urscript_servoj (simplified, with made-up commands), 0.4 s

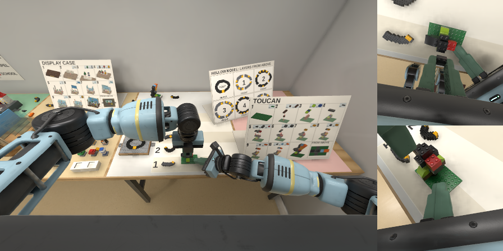R joints 61 42 -82 109 -145 28 19, 441 -40 19, 40 69 -60, 86 -51 -1, 0. L joints 95 13 -93 93 77 -85 82, 438 3 94, 0 0 -100, 3 -100 0, 14. Torso joints 471. Base. Head 0 48. Camera 148 0 589, 67 0 -74, 0 -100 0
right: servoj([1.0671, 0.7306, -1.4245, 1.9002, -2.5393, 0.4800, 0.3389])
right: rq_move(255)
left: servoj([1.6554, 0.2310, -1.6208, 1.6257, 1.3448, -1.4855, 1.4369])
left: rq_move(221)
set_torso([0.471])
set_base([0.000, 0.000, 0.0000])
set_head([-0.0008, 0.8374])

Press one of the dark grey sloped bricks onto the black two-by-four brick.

right: servoj([1.0677, 0.7262, -1.4298, 1.8915, -2.5355, 0.4862, 0.3380])
left: servoj([1.6202, 0.2247, -1.6398, 1.5999, 1.3105, -1.4566, 1.4257])
left: rq_move(254)
set_base([0.000, 0.000, -0.0003])
